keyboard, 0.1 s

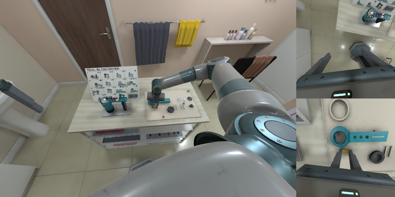R 58 717 468, 0 100 0, 100 0 -8, 27. L -465 309 165, 0 100 0, 91 0 41, 128. Base. Head -24 52. Camera 1584, 0 79 61, 100 0 0

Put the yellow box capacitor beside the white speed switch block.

R> a1 r7 x27
